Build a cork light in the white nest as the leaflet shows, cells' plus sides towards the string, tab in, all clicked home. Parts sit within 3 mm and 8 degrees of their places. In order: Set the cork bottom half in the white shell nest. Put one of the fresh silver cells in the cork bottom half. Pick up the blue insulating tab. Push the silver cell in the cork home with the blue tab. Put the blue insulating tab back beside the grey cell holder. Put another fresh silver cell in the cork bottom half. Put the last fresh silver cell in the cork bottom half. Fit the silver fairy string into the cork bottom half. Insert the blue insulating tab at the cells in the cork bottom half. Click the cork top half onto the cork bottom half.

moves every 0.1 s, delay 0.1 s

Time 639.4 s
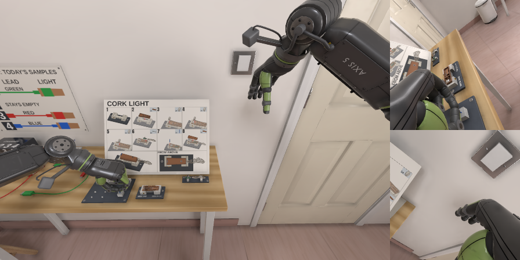C531 R547540359500600501499499600096t515488623i521606624m504606625r487607622l472604602e597533292 L435612335513599501401513491000t518461606i519449608m506455564r490458558l478458552e373557268

L501500500
L501501500
L501502499
L500502499
L500501499
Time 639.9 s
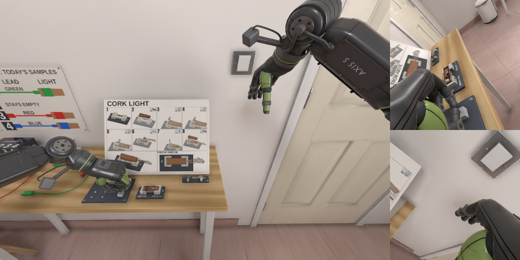C531 R547540359500600501499499600096t515488623i521606624m504606625r487607622l472604602e597533292 L435613335513599501401513492000t518461606i519449608m506455564r490458558l478458552e373558268

Lt501497499i501502499
Lt500499500i500501500
Lt500501500i500499500
Lt500504500i499497500
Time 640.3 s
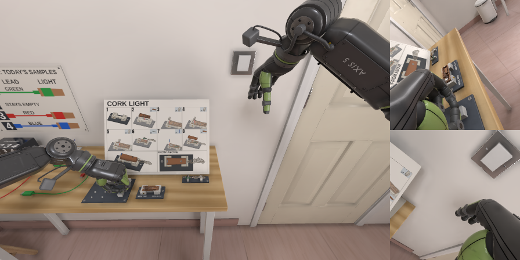C531 R547540359500600501499499600096t515488623i521606624m504606625r487607622l472604602e597533292 L435614335513599501401513492000t518461606i519449608m506455564r490458558l478458552e373558268

Lt500506501i499495500
Lt500508501i499490500m500499503r500500502l500501502
Lt500503500i499492500m500499504l501502505
Lm500501507r500501506l500501504
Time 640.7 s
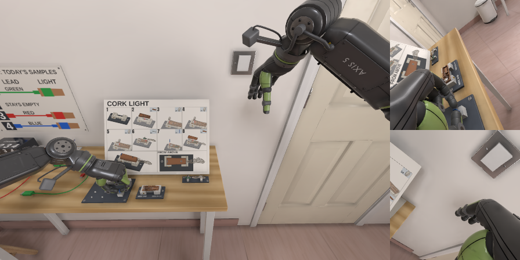C531 R547540359500600501499499600096t515488623i521606624m504606625r487607622l472604602e597533292 L435614335513599501401513492005t518468607i518442608m506455565r490458559l478459553e373558268

Lm500500505l500500503
Lm500501503r500501504l500500502
Lm500500502r500501503
Lr500500502
